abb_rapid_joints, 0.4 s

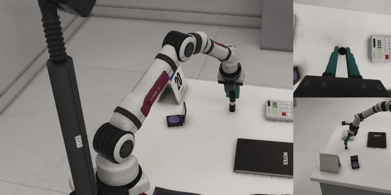R joints 68 56 71 12 35 131, 269 -543 70, 32 -31 -90, -70 -72 0, 20. Camera -878 290 1053, 75 -33 -57, -45 -89 -8
MoveAbsJ [67.8,55.9,71.4,11.9,35.0,131.4], vmax, fine, tool0;
g_MoveTo 20.1;

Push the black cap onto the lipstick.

MoveAbsJ [67.8,57.3,71.3,13.1,33.5,130.8], vmax, fine, tool0;
g_MoveTo 0.3;
